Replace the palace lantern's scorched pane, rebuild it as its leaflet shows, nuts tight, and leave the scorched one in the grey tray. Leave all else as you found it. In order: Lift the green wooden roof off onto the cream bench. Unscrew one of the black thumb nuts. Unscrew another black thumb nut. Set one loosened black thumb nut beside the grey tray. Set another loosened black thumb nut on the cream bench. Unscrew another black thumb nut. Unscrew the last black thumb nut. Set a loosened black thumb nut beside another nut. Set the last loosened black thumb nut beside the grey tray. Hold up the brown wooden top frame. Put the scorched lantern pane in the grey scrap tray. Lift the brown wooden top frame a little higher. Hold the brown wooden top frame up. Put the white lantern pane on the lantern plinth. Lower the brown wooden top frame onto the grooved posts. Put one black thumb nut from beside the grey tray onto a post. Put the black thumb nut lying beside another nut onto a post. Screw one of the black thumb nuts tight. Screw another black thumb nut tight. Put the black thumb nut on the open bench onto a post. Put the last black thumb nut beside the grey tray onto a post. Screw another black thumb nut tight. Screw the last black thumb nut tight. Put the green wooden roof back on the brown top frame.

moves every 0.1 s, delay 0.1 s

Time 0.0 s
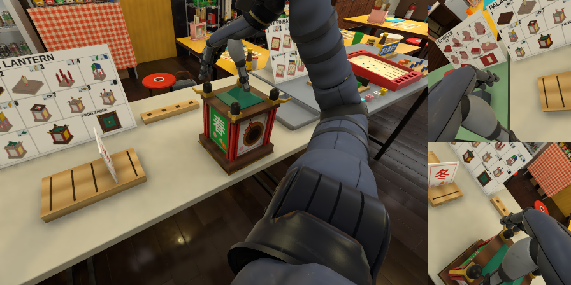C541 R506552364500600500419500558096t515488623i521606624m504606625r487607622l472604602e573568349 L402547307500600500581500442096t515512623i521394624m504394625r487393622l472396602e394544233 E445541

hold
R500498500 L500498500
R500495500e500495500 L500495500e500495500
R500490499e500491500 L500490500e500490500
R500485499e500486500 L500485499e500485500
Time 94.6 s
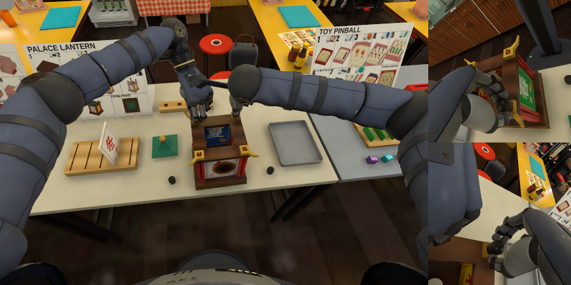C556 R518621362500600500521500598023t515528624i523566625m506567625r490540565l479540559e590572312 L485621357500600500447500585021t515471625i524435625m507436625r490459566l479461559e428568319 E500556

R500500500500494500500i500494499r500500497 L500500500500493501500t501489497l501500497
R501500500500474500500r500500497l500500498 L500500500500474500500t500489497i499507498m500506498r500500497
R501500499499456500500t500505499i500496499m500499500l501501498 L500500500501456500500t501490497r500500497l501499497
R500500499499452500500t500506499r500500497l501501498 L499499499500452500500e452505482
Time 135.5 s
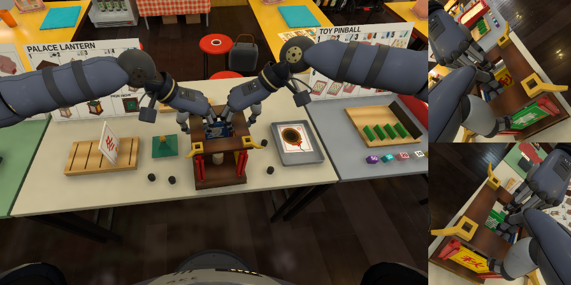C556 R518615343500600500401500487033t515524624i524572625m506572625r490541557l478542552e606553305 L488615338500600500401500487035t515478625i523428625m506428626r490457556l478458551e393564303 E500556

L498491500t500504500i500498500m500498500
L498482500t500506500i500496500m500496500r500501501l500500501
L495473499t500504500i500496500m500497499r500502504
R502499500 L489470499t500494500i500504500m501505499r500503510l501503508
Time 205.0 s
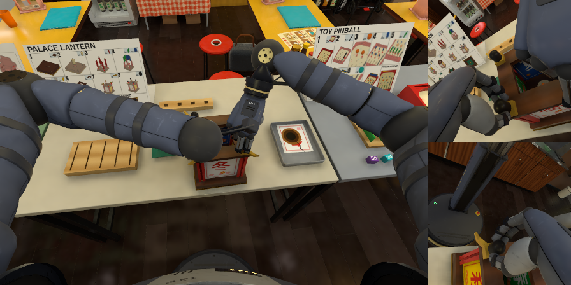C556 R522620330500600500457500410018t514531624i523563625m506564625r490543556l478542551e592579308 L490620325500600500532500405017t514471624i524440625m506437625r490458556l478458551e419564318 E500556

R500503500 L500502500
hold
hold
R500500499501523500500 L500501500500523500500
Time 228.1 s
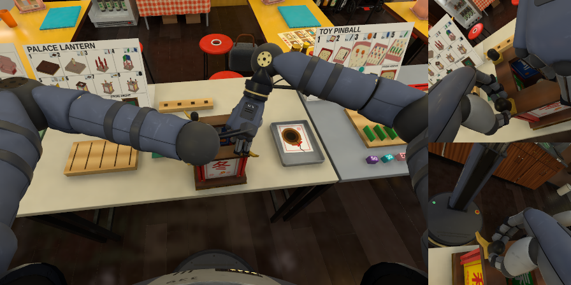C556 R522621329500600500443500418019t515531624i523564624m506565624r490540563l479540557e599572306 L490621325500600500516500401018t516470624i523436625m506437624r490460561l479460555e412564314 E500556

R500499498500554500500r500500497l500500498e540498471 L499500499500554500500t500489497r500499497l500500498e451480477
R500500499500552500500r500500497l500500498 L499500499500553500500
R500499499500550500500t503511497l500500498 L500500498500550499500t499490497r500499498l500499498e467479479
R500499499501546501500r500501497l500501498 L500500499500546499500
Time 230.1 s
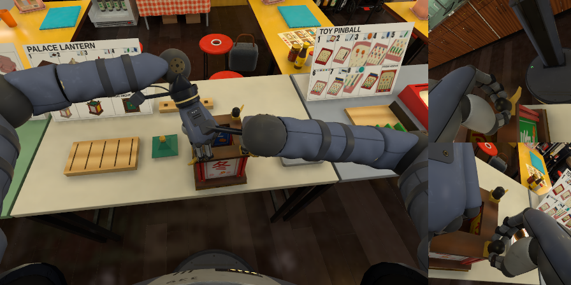C556 R522621329499600500519500598018t515531624i524564625m506564625r490543556l478542551e597587301 L489621325500600500446500584018t516469624i523436625m506436625r490458556l478458551e410564314 E500556

R500499499500501499500t500503499i500498499m500499499 L500500499500501500500t500497500i500501500m500501500
R500499499500500500500t500499500i500501500m500501500 L500500499500499500500t500501500i500499500m500499500r500501500
R501499499499481500500t500498500i500502500m500502500 L500500499500480500500t500502500i500498500m500498500r500501500
R501500499499458500500t500497500i500503500m500503500e540478482 L500500499501458500500t500503500i500496500m500496500e468495482
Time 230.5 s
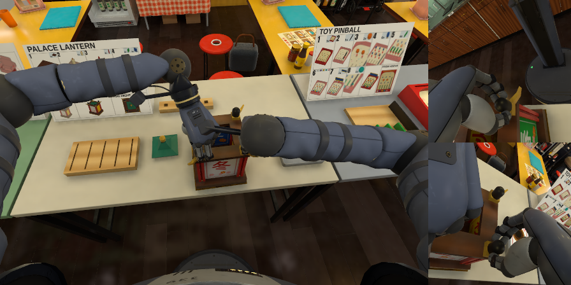C556 R522621329500600500520500598020t515530624i524564625m506565625r490543556l478542551e597587301 L489621325500600500446500584020t515471624i524436625m506436625r490457556l478458551e410564314 E500556

R500500499500448500500t500496500i500504500m500504500 L499500499501449500500t500504500i500495500m500496500
R500499498500448501500t500493500i500506500m500506500r500499502l500499501 L500499499500448500500t500506500i500494500m500493500r500502502l500501501e466483480
R501499499500454501500r500498506l501498505e528474482 L500499500500454499500t500506500r500501506l501502505
R501500500500461501500t500495500i500504500r500498504l500498504 L500499501501461499500i500497500r500501506l500502504
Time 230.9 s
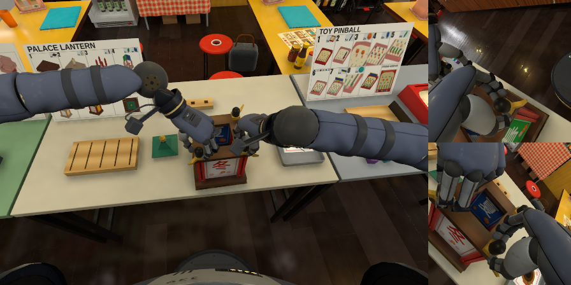C556 R522621329501600499444501583031t515524624i524570625m506571625r490543557l478541551e616575292 L489621325499600500402499520032t515476624i524429625m506430625r490459557l478459551e393558305 E500556

R500500501500464501500m500502500r500497504l501498504 L500500500500465499500l501502504
R500500501500465501500r500498504l500499505 L500500499500466499500r500500502l500501504e491506492
R501499501500465501500 L500499499500465500500r500500502
R500499500499464501500 L500499500500463500500
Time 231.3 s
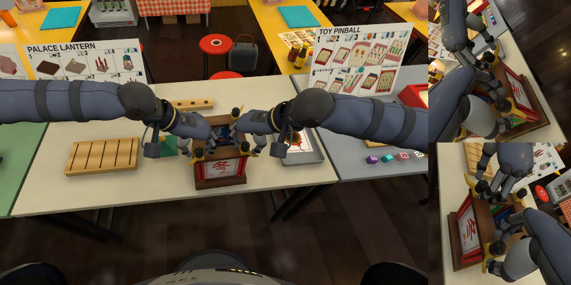C556 R522621329501600500409501541037t515521624i524573625m506573625r490539563l478539558e618569291 L489621325499600500406499467037t515479624i524427625m506427625r490460563l478461557e389558302 E500556

R499499500499461501500r500501502 L500500501500461500500r500500502l501500502
R499500501500457501500 L500500501500457500500r500500502
R500500501500454500500 L501500501500454500500
R500500500500450500500e471502526 L501500501501450500500e538522521
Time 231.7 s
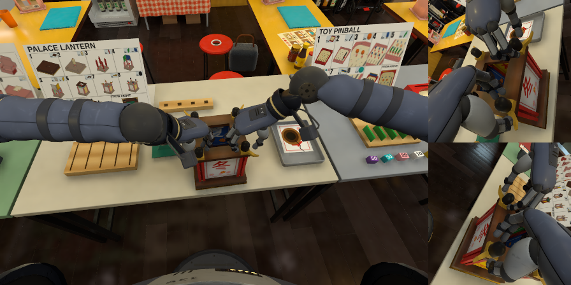C556 R522621329500600500402500480038t515521624i524573625m506573625r490540565l478539559e611570298 L489621325500600499443499418037t515479624i524427625m506427625r490460565l479461560e395567305 E500556

R500500500500447500500 L500500500500446501500
R500500500500445500500t500505500i500498500m500498500 L500500500500445501500t500495500i500502500m500502500l500500499e554514525
R500500500500452500500t500504500i500496500m500496500 L501501499500452501500t500496500i500504500m500504500l500499500e550498523
R500500500500473499500t500511500i500489500m500489500 L501500500500473502500t500489500i500511500m500511500e530489515
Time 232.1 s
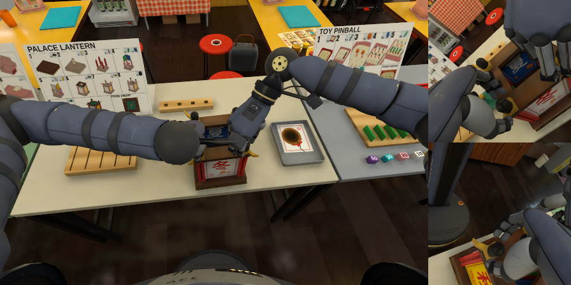C556 R522621329499600500446499416035t515523624i524572625m506572625r490540566l478539559e595570309 L489621325501600500519500402034t515477624i524428625m506428625r490460566l479461559e416572315 E500556

R500500499t500510500i500489500m500489500 Lt500490500i500511500m500511500
R500500498500500499500t499500500i499500500m499500500 L500501498500500501500t500497500i500501500m500501500
Rt500505498i499500499m500500499r500500499l501500499 L500501499t501493498i499500499m500500499r500500498l500500498
R500501500500501500500t501513496i499497498m500497498r500500497l501500497 Lt501486495i499504498m500504497r500500497
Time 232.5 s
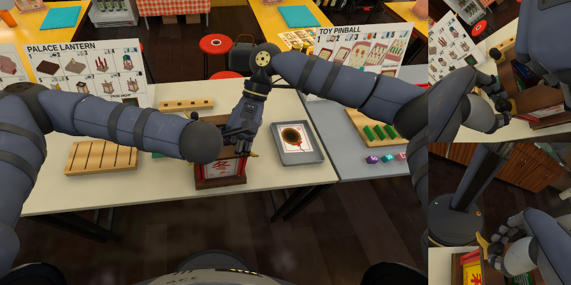C556 R522621329500600500458500409023t515527624i524565625m506565625r490540566l478539559e593570310 L490621325500600501533500406021t515471624i524435625m506435625r490460566l479460560e419571316 E500556

R500501500500508500500t502518495i499493498m500493497 L500500500499508500500t501486495i499506498m500506497l501500497e493493499
R500500499500528500500r500500497 L500500500500528500500t501485495i499509498m500509497r500500497
R500500499501546500500t502516496i499494499m499493498r500500497l501501497e536500478 L499500500500546500500r500500497l501500498e456479485
R500499498500553500500 L499499499500553500500l500500498
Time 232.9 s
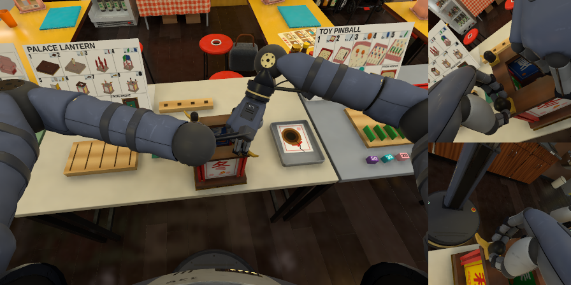C556 R522621329500600500441500419018t515531623i523563624m506564624r490540563l479539557e597571307 L490622325500600500514500401017t516468623i523436625m506436624r491460563l479460557e414568315 E500556

R500499499500553500500m500492498r500500497 L499499499500554500500i499507498m500507498r499500497l500500498e454478476
R499500500500550500500i499494498r500501497l500500498 L500499499500550500500l500500498
R500500500501546501500 L500500499500546499500r500499497l500500498
R500500500501540501500 L499500499499541499500e484478489
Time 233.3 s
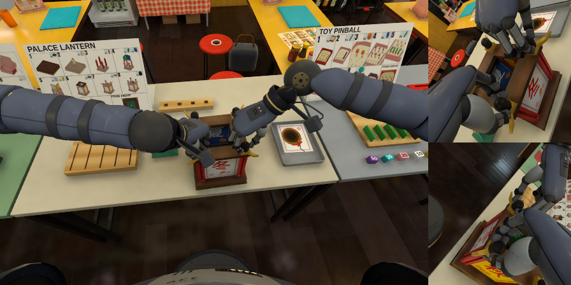C556 R522621329501600500400501494018t514531624i523563625m506564625r491540559l479540553e615569294 L490622325499600500433499426017t516468623i523436625m506436625r490460559l479460554e393556305 E500556

R499500500500534501500r499501498l500501498 L499499500499535499500r500499498l500499498
R499500500500531500500t502514495m499493497 L500500500500532499500
R500500500500531500500t502510497i500496499m500495498 L500499500500530499500
R500500500500531500500r500501499l500501499 L499499501500529500500r500499499l500499499
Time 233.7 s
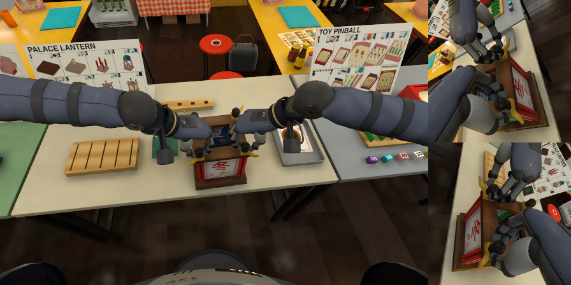C556 R522622329500600500410500544018t514531624i523563624m506564625r490541557l479541551e618569290 L489622325499600500405499470017t516468623i523436625m506436625r490459557l478459552e392548304 E500556

R500500500500530500500r500502499 L500500501500530500500e505514504
R500500500500530500500 L501499500500531500500e504532503
R500500500500537500500t502511497m499493498 L500499500500537500500t500485495r499499499e509541505
R500500500500546500500t502512497i499495499 L500500500500546500500e521534512
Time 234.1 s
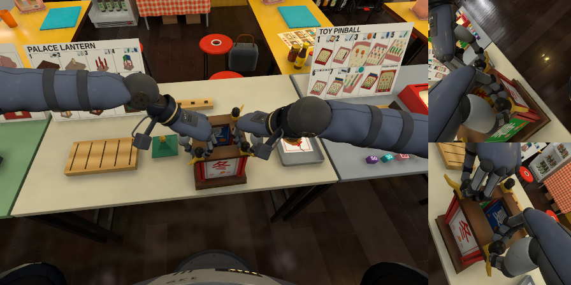C556 R522622329500600500441500581018t515531624i524563625m507565625r490543556l478542551e615574292 L489622325499600500401499517017t516469624i523436625m506436625r490458556l478459551e395559306 E500556

R501500500500551499500t502511497i499496499m499494498 L500500500500551500500
R501500500500553499500t502512496i499495498m500493497 L501500500500553500500t499486496
R501500500500540499500t501506499i499497499m500497499 L501499499500540500500t499493498i500503499m500503499
R500499500500519499500t501500500i500499500m500501500 L500499499500519501500t499500500i500499500m500499500
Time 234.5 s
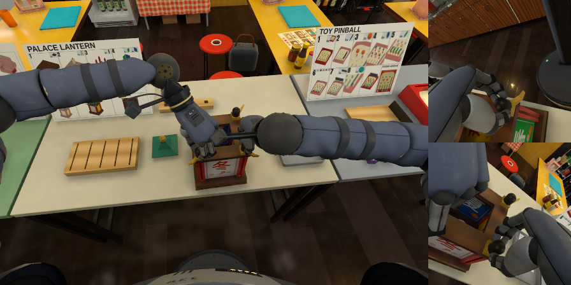C556 R522621329499600500511500599018t514531624i524563625m506564625r490543556l478542551e599584302 L490621325501600500439501580017t517469624i523436625m506437625r490457556l478458551e409565313 E500556

R500499499500492499500t501498500i500502500m500502500 L500500499501491501500t499501500i500498500m500498500
R501500499500464499500t502498500i500503500m500504500 L500500499501464501500t499502500i500497500m500497500e471494486
R500500499500449500500t501497500i500504500m500505500 L500500499500450500500t499503500i500496500m500496500
R500500499500445500500t500496500i500504500r500499502l500499501 L500500499500446500500t499504500m500496500r500501502l500501501e463489478
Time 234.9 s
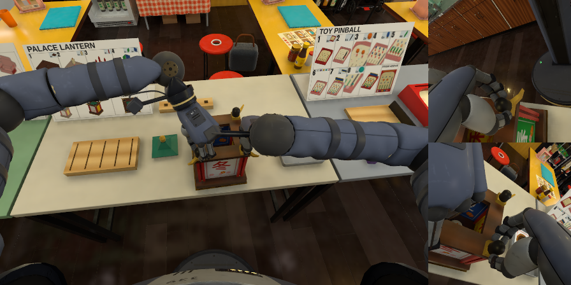C556 R522621329501600500485500599023t515528624i524566625m506567625r490543556l478542551e609579296 L490621325499600500420499560023t516471624i524434625m506434625r490457556l478458551e400563309 E500556

R500499499500449501500m500502500e531472480 L500500499500450500500e472481482
R500499500499457501500r500498506l501498505 L499499500500458499500r500501504l501502503
R500499500499463501500r500499504l501499504e511479495 L499499500500464499500t500502500l501501505
R499499501500473502500t500504501i500493501m500493501r500498508l501499507 L500499499500473499500t499496500i500507500m500508500r500501508l501501507e491499493
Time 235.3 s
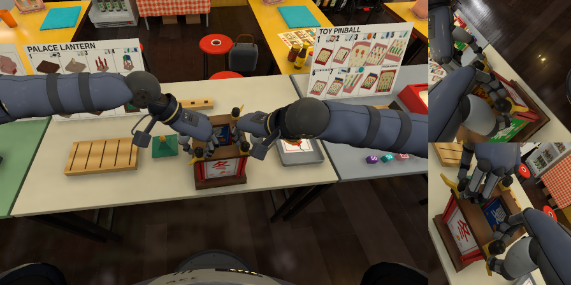C556 R522621329502600500424502565030t514525624i524569625m506570625r490541560l478540554e617569291 L489621325499600500400499494029t516475624i524431625m506431625r490459559l478460553e391557303 E500556

R500499501500488502500t501507501m500492501 Lt499493500i500510500m500510500
Rt501505499i499499500m500498500r500500503 Lt500498500i500499500m500499500
Rt500503500i500497500m500499500r500500501 Lt501494498i499500499m500500498r501500500l500500499
Rt500505499i499496499m500496499 Lt501487496i499503498m500503497r500500497l501500497
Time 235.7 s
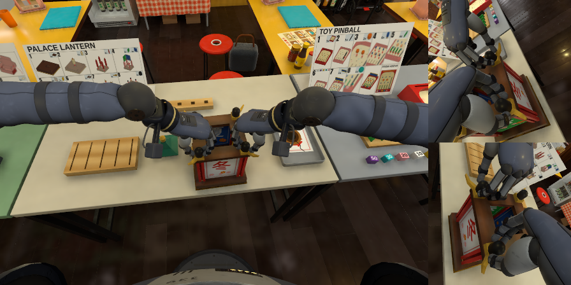C556 R522621329500600500414500551021t515529624i524565626m506566626r490540566l479539559e618567291 L489621325500600500403500477022t515472624i524435625m506435625r490460566l479461559e390557302 E500556

R499499500501501500500t501511497i499491498m500491497r500500498l500500498 L500500500500501500500t502483495i499507498m500507497
R499500500500509500500t502518494i498490497m500489496r500500497e499508499 L500500500500509500500t501488497i500505499m500505499r500500497l501499497
R501500499500523500500t501514496i499493498m500492497l501500497 L501500500500523500500t501491498r500500497
R501499499500532500500r500500497 L501500500500532500500t500492498l500500498e510510507
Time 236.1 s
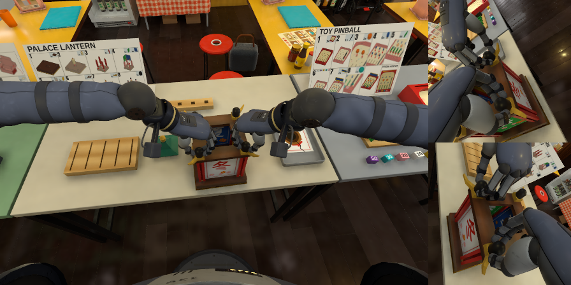C556 R522621329500600500420500560017t514530624i523562625m506563625r490540564l479539557e618570290 L489621325500600500401500488018t517468623i524435625m506435624r490460562l479460556e391557303 E500556

R500499500500539500500t503515496i499493498m499491497r500500497l501501498 L501500500500539500500t498492498r500500497l500500498e515528508
R501500500500547500500t505516495i499492498m499490496l500500498 L501500500500547500500t496490497l500500498
R501500500500552499500t506517495m499489496r500500497l500500498 L501500499500552500500t496488497i499506499r500499497l500499498
R501499501500554499500t507518494i498492497m500489495l500500498 L501500499500553500500t496487496i499507498m500505498l500499498
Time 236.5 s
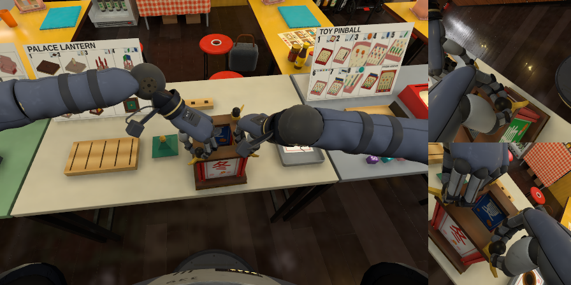C556 R522621329499600499472500596016t511532624i524561625m506564626r490540561l479540555e608579297 L490621325500600500413500550017t519468623i524436625m506436624r490460559l479460553e402566309 E500556

R502499500501542499500t508518494r500501497l500501498 L501500499500541500500t495486495
R502499499501520499500t510518494l500501498 L501500499500520500500r500499499l500499499
Lt493487496m500506498l500499499
Rt513518495m499488495r500501499l500501499 L501500499501501501500
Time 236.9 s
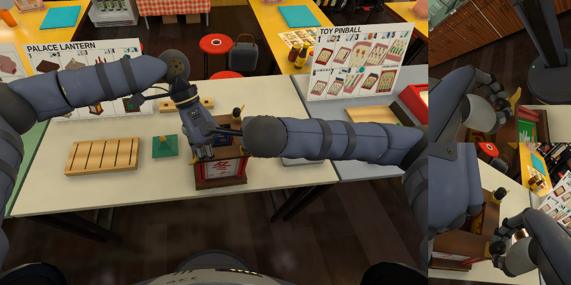C556 R522621329499600501519499598016t509532624i524560625m507565626r490541558l479541552e598585302 L490621325501600499446501584015t521467623i524437624m506436624r490459557l478459552e410568313 E500556

Lt491488496r499499499
Rt507509498i499496499m499493498 Lt495494498i500502499m500503499r500499500
R502499500499501500500t499500500i500499500m500499500r500499500l500499500 Lt500500499i500499500m501500500r500501500
Rt499499500i500501500m500501500 Lt500501500i500498500m500498500r500501501
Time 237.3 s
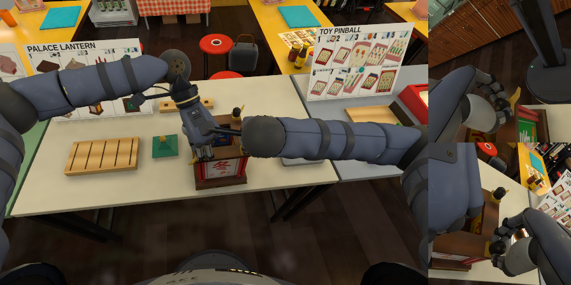C556 R522621329500600501519500598017t510531624i525560625m507565626r490541557l478541552e598585302 L490621325500600500446500584016t520467623i524437624m505436624r490458556l478458551e410567313 E500556

Rt499498500i500503500m500503500 Lt500503500i500497500m500497500
R502496499t500497499i500504499m500504499 L501495500t499503500i500496500m500496500
R501489499t502492500i500509500m500507500r500500502l501500502e500491505 L501487500t497508500i500494500m500494500r500500502l500501502
R500483499500497499500t504492500i500511499m500505499r500500504l500500502 L500480500500496500500t495510501i500494501r500500504l501502503
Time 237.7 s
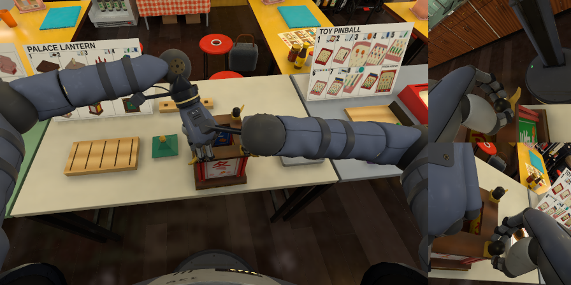C556 R522620329500600500520500598024t509528624i525565625m507569626r491540557l478540552e597583303 L490620325500600500446500584023t521471623i524433624m505432624r490459557l478458551e410566313 E500556

R499479499500495499500t504494501i499509501m499503500r500499504l501499505e502484506 L499474500500490500500t495508501i500495501m501496501r500501503l501502506
R502476500500491500500t504497500i499503500r499501505l500499503e511474503 L493474505500482500500t497504501r500502504l500501504
R508476501500486500500r499500504e524472495 L484479515500474500500r500502503
R513480501499482500500r500501503l500500502e532479485 L475487524500470500500t499500500r500501503l500500502
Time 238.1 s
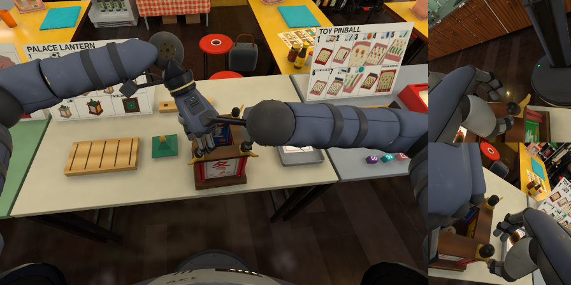C556 R523610329500600501510499600038t514521624i524574625m506573626r490540563l479539556e602573304 L488609327500600500430500571037t516480624i524428625m506427625r490460562l478460557e402561310 E500556

R516487502499480500500t501500500r500500502e534485478 L469494531500470500500r500500502
R517493502500481500500r500500502e533492474 L466499535500470499500
R518495502500482501500l500500502e529496471 L464500535500469499500r500499501l500500501
R518496502500483501500 L464500535500469500500r500499501
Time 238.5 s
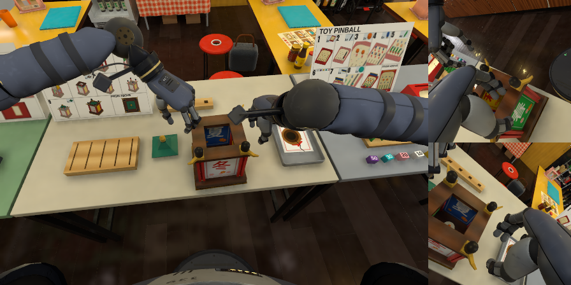C556 R530605330501600500481500598038t515521624i524573625m506573626r490540565l478539558e616569293 L474607341500600500405501531037t515480624i524428625m506427625r490461564l478460558e389559301 E500556

R518496501500483500500 L465500535501469501500r500499501
R518496502500483500500 L466502533501470501500r500500501l501500501e485493486
R519496502500483500500l501500500 L469506531500470500500
R519496502500483500500 L476516525500476500500
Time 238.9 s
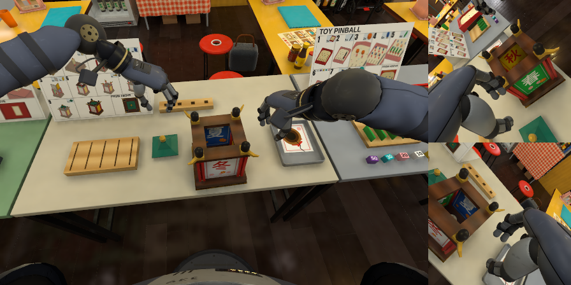C556 R538603331500600500455500589038t515521624i524573625m506573626r490540566l478539559e626565281 L458607356500600500401500484037t515480624i524428625m507427625r490460565l479460559e383557295 E500556

R518496502500483501500 L484532516501487500500
R518496502499483501500 L491544509
R518496502500483500500 L497549503
R518496503500483500500 L500549501e506518502
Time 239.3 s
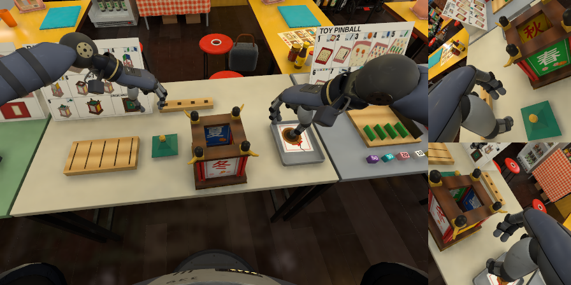C556 R546601332500600500434500575038t515521624i524573625m506573626r490540566l479539559e631561272 L452622363500600500406500467037t515480624i524428625m507427625r490460566l479460559e383564294 E500556

R518497502500483500500 L501549500e507517502
R517496502500484500500 L500543499
R514496501500486500500 L500533499
R510497501500490500500 L500519500
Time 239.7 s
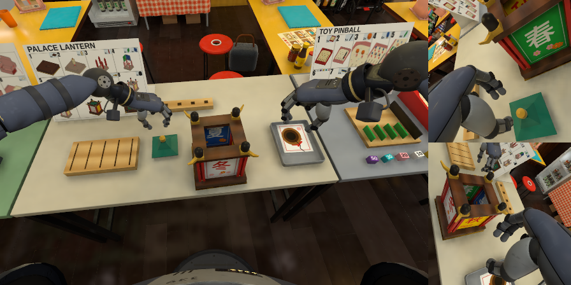C556 R554599333500600500417500556038t515521624i524573625m506573626r490540566l479539559e633560267 L452643363500600500406500467037t515480624i524428625m507427625r490460566l479460559e386573295 E500556

L500508500500499500500
R501500500500499500500
hold
L500499499
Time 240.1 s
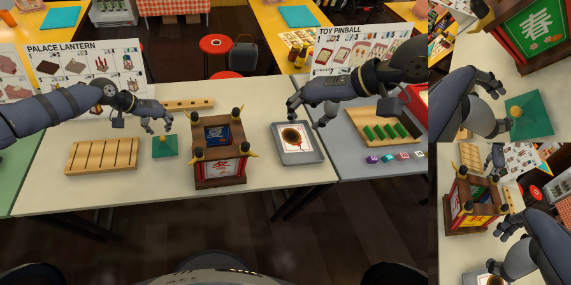C556 R556599333500600500414500551038t515521624i524573625m506573626r490540566l479539559e633560267 L452646363500600500406500466037t515480624i524428625m507427625r490460566l479460559e387574295 E500556

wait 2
R500501500
hold
R500501500
hold
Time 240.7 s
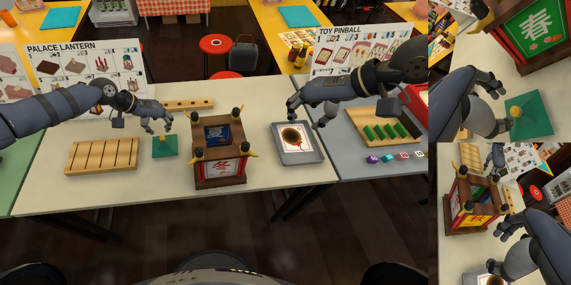C556 R556599333500600500414500551038t515521624i524573625m506573626r490540566l479539559e633560267 L452646363500600500406500466037t515480624i524428625m507427625r490460566l479460559e386574295 E500556

hold
L499510500
L499520501
L500523501
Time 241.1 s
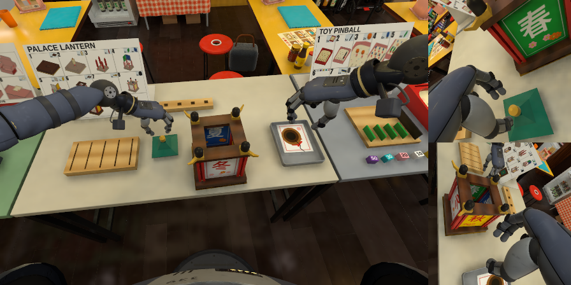C556 R556599333500600500414500551038t515521624i524573625m506573626r490540566l479539559e633560267 L452651363500600500406500466037t515480624i524428625m507427625r490460566l479460559e388576296 E500556

L500521500
L499519500
L499516500t500496500i500504500m500504500
L500510500t500488500i500512500m500512500
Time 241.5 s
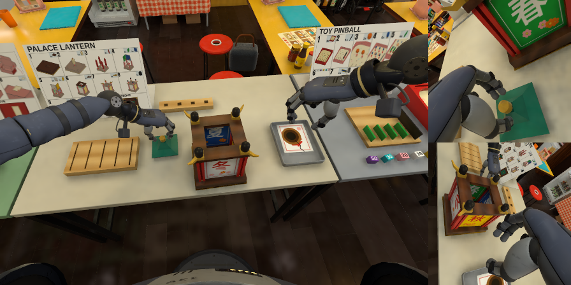C556 R556599333500600500414500551038t515521624i524573625m506573626r490540566l479539559e633560267 L452659363500600500406500466036t515479624i524428625m507428625r490460566l479460559e390581296 E500556

Lt500488500m500512500
Lt500498500i500501500m500501500
Lt500495498i499502499m500502498r500499499l500500499
Lt501491497i499504499m499504498r500500497l500500497
